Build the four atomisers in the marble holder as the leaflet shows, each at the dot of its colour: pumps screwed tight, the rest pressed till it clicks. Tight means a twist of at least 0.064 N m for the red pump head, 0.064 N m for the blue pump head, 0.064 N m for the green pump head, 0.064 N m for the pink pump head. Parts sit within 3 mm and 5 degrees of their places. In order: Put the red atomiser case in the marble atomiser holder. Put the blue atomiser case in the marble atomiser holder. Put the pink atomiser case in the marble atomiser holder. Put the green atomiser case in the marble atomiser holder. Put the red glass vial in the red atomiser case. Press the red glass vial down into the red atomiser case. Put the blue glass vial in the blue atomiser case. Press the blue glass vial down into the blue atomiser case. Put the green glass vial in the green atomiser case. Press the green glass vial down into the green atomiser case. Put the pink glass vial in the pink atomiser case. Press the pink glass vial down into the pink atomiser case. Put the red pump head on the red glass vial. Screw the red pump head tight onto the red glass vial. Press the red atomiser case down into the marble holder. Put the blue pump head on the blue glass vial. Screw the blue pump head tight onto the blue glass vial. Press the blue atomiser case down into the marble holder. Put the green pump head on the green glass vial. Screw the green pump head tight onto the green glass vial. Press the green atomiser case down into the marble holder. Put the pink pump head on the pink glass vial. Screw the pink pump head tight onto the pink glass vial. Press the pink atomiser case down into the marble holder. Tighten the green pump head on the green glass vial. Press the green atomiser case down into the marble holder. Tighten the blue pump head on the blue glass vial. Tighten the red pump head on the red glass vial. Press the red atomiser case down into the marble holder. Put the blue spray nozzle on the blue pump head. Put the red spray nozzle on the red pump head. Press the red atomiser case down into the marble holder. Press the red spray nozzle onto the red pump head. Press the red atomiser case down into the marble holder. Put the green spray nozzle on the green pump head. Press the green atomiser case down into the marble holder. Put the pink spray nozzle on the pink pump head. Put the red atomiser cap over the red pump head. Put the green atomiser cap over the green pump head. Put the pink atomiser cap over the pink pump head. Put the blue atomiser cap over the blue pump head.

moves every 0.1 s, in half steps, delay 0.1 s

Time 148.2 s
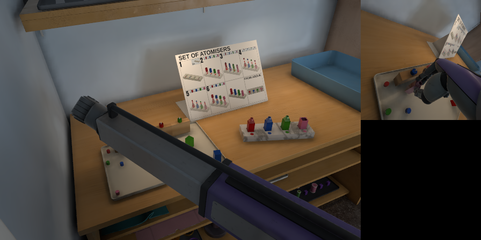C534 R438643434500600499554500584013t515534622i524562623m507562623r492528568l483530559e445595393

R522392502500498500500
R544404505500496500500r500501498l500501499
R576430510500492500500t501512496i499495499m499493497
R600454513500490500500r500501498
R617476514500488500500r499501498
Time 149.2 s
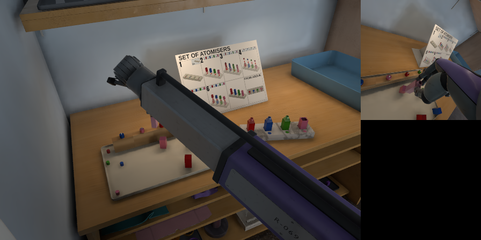C534 R473618439500600499544501590009t514536621i524562623m506558621r492529564l483531556e481573394

R623498513501490498500
R621498513500490500500
R619498514500488500500
R619498514500490500500t504513495m500497499
R621498515501490498500
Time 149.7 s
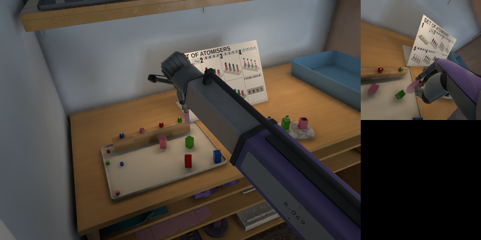C534 R502618443500600499535501594009t514536621i525562623m506557621r492529564l483531556e509574395

R621496515502490499500
R621498513502488501500
R621498513500490500500
R621498515500490500500
R621498515501490498500
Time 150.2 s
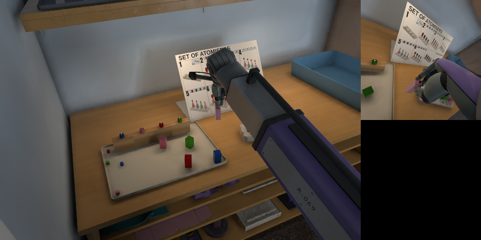C534 R531618447500600500526500596009t515536621i525562623m506558621r492529564l483531556e536575396

R621498515501490498500
R619498514500490500500
R619498514500490500500
R621500513500488500500
R621500513502490499500
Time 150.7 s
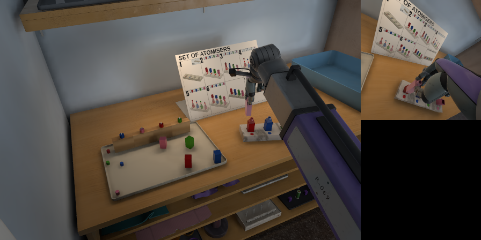C534 R559618451500600499518501598009t515536621i525562623m506558621r492529564l483531556e562575399

R619500514502490499500
R619502514501490498500t505513495i497488497m500497500
R619508514500490500500
R619514514500490500500
R617518514500490500500
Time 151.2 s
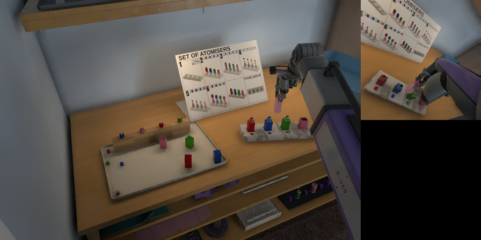C534 R585618454500600500509500600009t515536621i524563623m506557621r492529564l483531556e588575403

R611526512501490498500
R603534511501490498500
R575538507501492498500
R544534505500494500500t502513495m500499499
R519524499
